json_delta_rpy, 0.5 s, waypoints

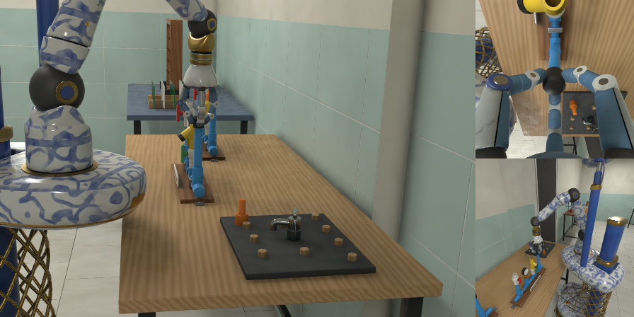R 239 367 975, -3 2 -100, 100 -4 -3, 22, tips 0 -20 144, 16 9 145, -16 9 144. Base. Camera 788 -1055 1259, -29 93 -25, 95 30 3

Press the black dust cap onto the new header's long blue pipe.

{"arm": {"position": {"x": 0.6, "y": 0.0, "z": 22.0}, "rotation": {"roll": -0.1, "pitch": 0.1, "yaw": 0.0}, "grip": 0.20, "thumb": {"thumb_x": 0.0, "thumb_y": -3.9, "thumb_z": 0.0}, "index": {"index_x": 3.0, "index_y": 1.7, "index_z": 0.3}, "middle": {"middle_x": -2.3, "middle_y": 0.8, "middle_z": 0.7}}}
